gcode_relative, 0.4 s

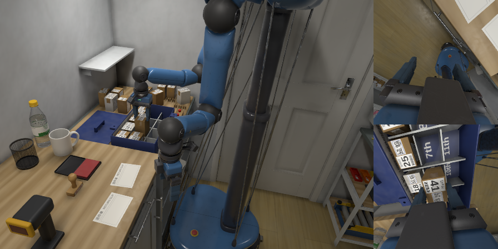R 418 69 969, 0 -1 -100, -100 0 0, 52. L 160 510 1000, 0 0 -100, 56 -83 0, 94. Base. Camera 11 1117 1639, 14 -83 -53, -98 -21 6

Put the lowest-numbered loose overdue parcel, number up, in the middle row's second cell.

T1 G91 G1 X-0.7 Y0.0 Z-45.2 A0.0 B0.0 C0.0 S49.4
